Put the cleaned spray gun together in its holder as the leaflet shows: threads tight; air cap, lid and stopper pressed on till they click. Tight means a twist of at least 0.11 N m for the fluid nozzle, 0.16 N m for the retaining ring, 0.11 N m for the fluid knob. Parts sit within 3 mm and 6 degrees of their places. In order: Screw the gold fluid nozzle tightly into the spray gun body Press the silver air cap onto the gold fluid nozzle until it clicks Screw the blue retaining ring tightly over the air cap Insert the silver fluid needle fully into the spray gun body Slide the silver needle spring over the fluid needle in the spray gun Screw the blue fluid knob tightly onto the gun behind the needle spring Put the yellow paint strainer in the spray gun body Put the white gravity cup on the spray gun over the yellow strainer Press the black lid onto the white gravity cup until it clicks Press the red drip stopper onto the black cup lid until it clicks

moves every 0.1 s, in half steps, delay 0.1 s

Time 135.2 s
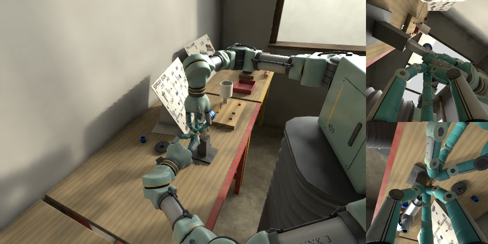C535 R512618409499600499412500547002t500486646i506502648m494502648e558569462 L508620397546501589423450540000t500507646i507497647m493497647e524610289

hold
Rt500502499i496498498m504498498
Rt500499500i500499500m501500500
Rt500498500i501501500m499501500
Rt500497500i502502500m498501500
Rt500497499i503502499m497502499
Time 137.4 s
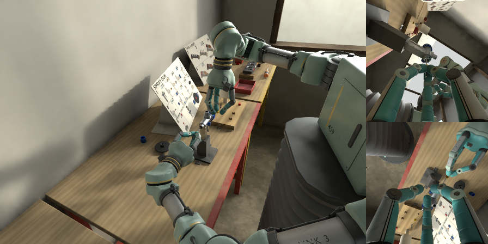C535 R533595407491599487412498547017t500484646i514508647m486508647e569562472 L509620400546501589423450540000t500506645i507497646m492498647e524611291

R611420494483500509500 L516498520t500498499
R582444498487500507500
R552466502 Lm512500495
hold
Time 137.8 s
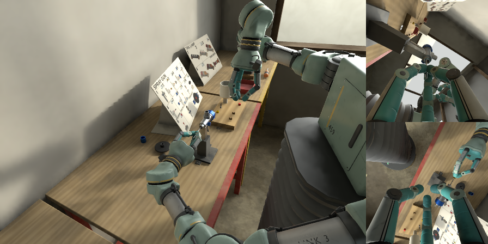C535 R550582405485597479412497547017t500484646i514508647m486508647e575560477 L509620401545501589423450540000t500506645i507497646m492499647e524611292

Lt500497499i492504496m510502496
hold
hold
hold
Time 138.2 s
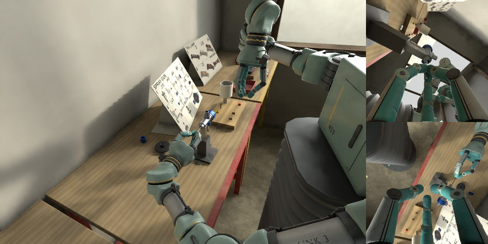C535 R552581405485596477412497547017t500484646i514508647m486508647e577559477 L509620401545501589423450540000t500506646i507497646m492499647e524611292

hold
R506498506
R507498508
hold
hold
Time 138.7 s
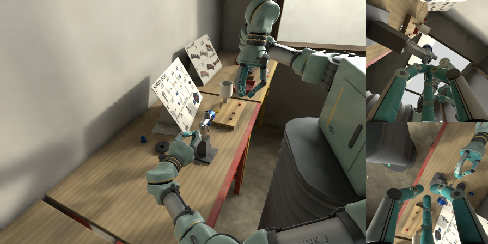C535 R553580406485596477412498547017t500484646i514508647m486508647e577559478 L509620401545501589423450540000t500507646i507498646m492499647e524611292

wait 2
L521494519500500500500
L524492518499498502500
L527492525
L530494533
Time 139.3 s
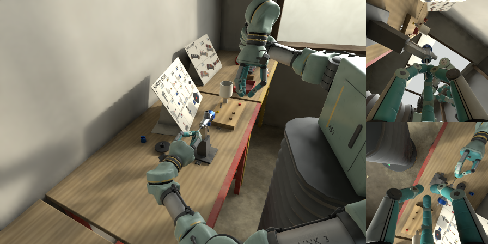C535 R553580406485596477412498547017t500484646i514508647m486508647e577560478 L510620401545501589423450539000t500507646i507498646m492499647e524611291

L532496541
L534498549
L537498553
R506500510 L540498559
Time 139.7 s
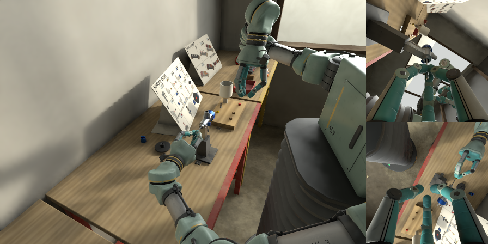C535 R553580405485596477412498547017t500484646i514508647m486508647e577560478 L510620401543502590422450538000t500507646i507498645m491500646e524611290

L543498563
L547498568
L507498508499500502500 B500500500
L508498509
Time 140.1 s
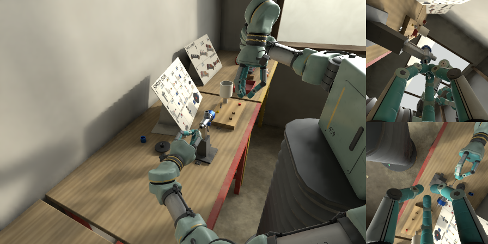C535 R552580405485596477412498547017t500484646i514508647m486508647e578560478 L509619401543501590422450537001t500509647i506500644m490502645e524611291

hold
hold
hold
R495498497 L511498513
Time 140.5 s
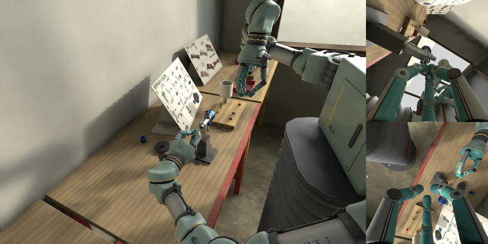C535 R553581407485596477412498547017t500484646i514508647m486508647e578560479 L509619401542502591422450538000t500509647i506499645m491501646e524611290

R478504506 L510500510
R454512516 L509498505
R418524527 L510500503501500498500
R386534535 L511502501504498497500
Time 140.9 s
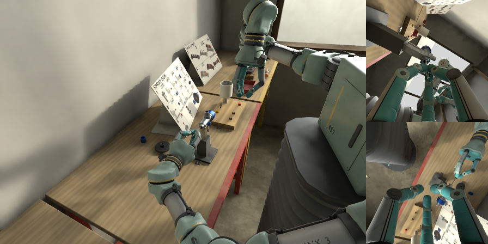C535 R550581406485596477412498547017t500484646i514508647m486508647e577560478 L509619401543502590422450538000t500508647i507498646m492500647e524611290

R367546537 L511502501505496496500m509502496
R359556538 L512502500506496497500
R363570535 L512502500506496497500
R371580533e466542479 L512502500506496497500
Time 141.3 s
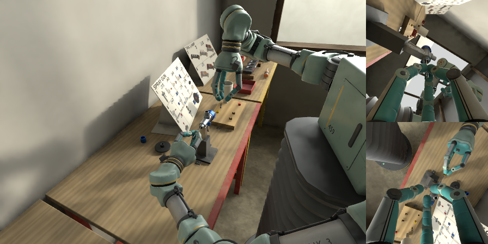C535 R532587411486596476412499547017t500484646i514508647m486508647e575562477 L509620401541500591421450536000t500508646i507498646m492500647e525613289

R392578529e467546477 L510500499506496497500
R417568522
R448546514
hold
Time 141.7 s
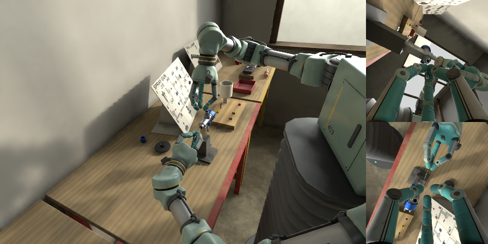C535 R515598416486596476412499547017t500484646i514508647m486508647e571568474 L510620400539496592419451533000t500508646i507498646m492500647e527616288

L506498501
hold
hold
Lt500497498i491504495m510502495
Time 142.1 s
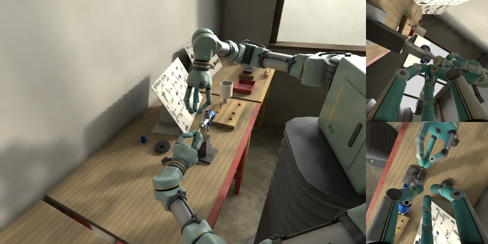C535 R511602417485596477412498547017t500484646i514508647m486508647e570570473 L510620400539496592419451532000t500507646i507498646m492500647e527616288

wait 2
R502496497
R499496493
hold
R499496493
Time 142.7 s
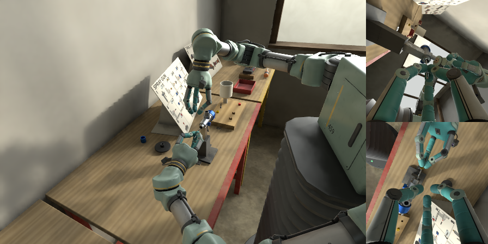C535 R511602416485596477412498547017t500484646i514508647m486508647e570570473 L510620400539496592419451532000t500508646i507498646m492500647e527616288

hold
hold
hold
L501496494
L498496487
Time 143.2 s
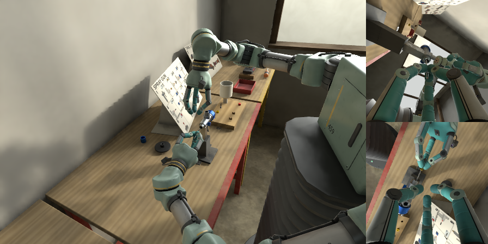C535 R511602416485596477412498547017t500484646i514508647m486508647e569570472 L510620400539496592419451532000t500508646i507498646m492500647e527616288

L496494486500504500500
L495494488499506502500i490503495
L497492494499510502500
L499494497499510502500m510502495
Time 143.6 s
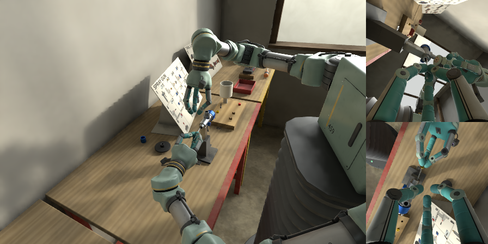C535 R511602416485596477412498547017t500484646i514508647m486508647e569570472 L510620399540496591420451533000t500508646i507498646m492500647e527615287

L501494498500508500500
hold
hold
hold
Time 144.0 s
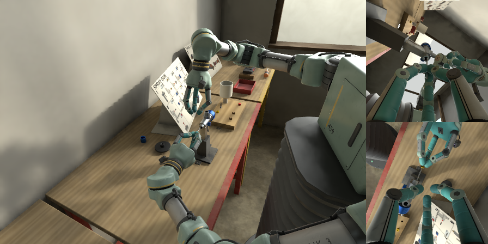C535 R511602416485596477412498547017t500484646i514508647m486508647e569570472 L509620399544496590421450537000t500508646i507498646m492500647e525614289

Lm510503495
hold
L501496498499502502500
L500496500497504501500
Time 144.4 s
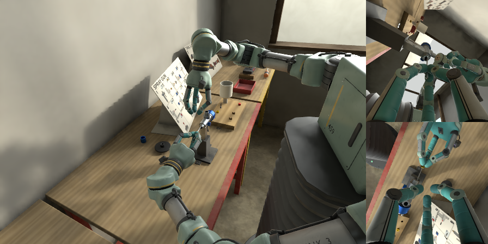C535 R511602416485596477412498547017t500484646i514508647m486508647e569570472 L509620399544496589421451537000t500508646i507498646m492501647e525613290

L500496500496506503500i490503495
L502496501495508502500
L501496503495510504500
L502496501496508503500
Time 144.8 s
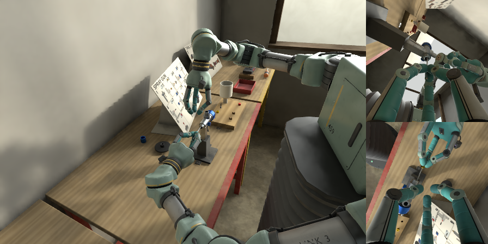C535 R511602416485596477412498547017t500484646i514508647m486508647e569570472 L509620399547498588423451540000t500508646i507498646m491501647e524612291

hold
hold
hold
hold
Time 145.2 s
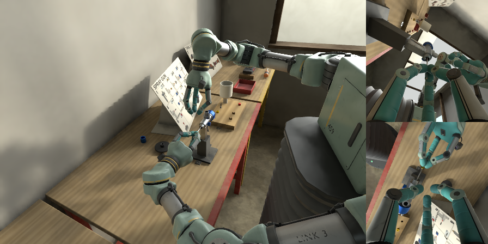C535 R511602416485596477412498547017t500484646i514508647m486508647e569570472 L509620399550500587425451543000t500508646i507498646m491501647e523610293

L504496497
L506496497
L507498499
L508498502
L507498504
L508496507
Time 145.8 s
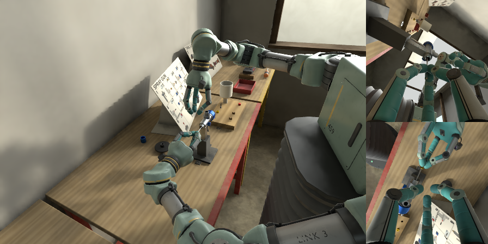C535 R511602416485596477412498547017t500484646i514508647m486508647e569570472 L510620400550500587425451543000t500508646i507498646m491501647e523610293

L508496509
L508496509
hold
hold
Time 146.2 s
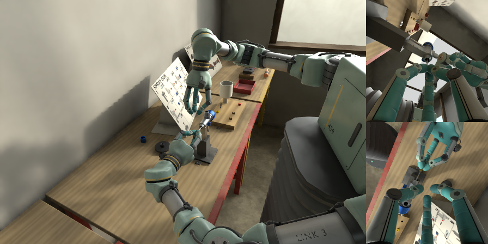C535 R511602416485596477412498547017t500484646i514508647m486508647e569570472 L510620401550500587425451543000t500508646i507498646m491501647e523610294

hold
L504498497
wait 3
L505496503
L508496509
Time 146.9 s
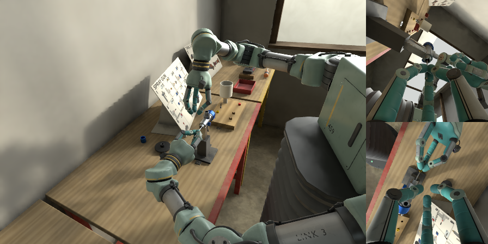C535 R511602416485596477412498547017t500484646i514508647m486508647e569570472 L511620402550500587425451543000t500508646i507498646m491501647e524611294

L512496516
L514496520
L514496520
L514496520
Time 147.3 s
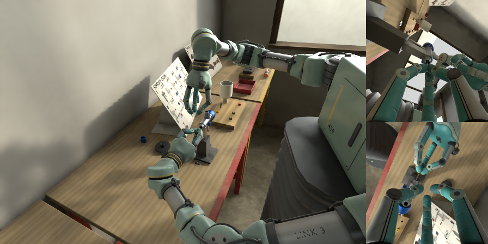C535 R511602416485596477412498547017t500484646i514508647m486508647e569570472 L512620404550500587425451543000t500508646i507498646m491501647e524611296

L512496516
L510498515
L508498511
L508498509
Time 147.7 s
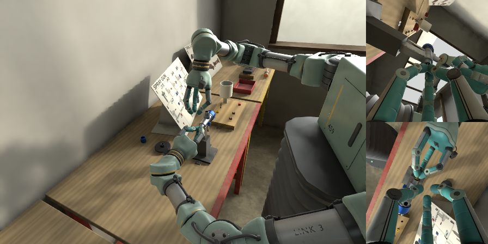C535 R511602416485596477412498547017t500484646i514508647m486508647e569570472 L513620407550500587425451543000t500508646i507498646m491501647e524611298

L508496507
L508496507
L507496504
hold
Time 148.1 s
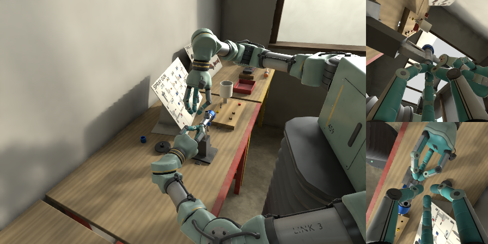C535 R511602416485596477412498547017t500484646i514508647m486508647e569570472 L514620409550500587425451543000t500508646i507498646m491501647e524611299

hold
hold
Lt500499499i495502497m506501497
Lt500499500i499500500m501500500
Lt500502500i501499500m499499500
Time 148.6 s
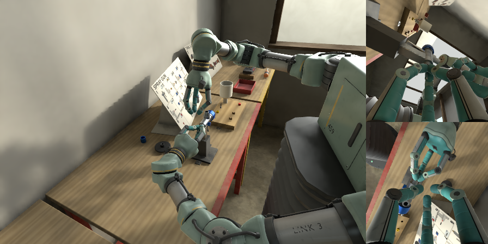C535 R511602416485596477412498547017t500484646i514508647m486508647e569570472 L514620409550500587425451543000t500508646i507498646m491501647e524611299

Lt500503500i502498500m497498500
Lt500504500i503498500m497498500
Lt500505500i505496500m495495500
Li506495500m496493500
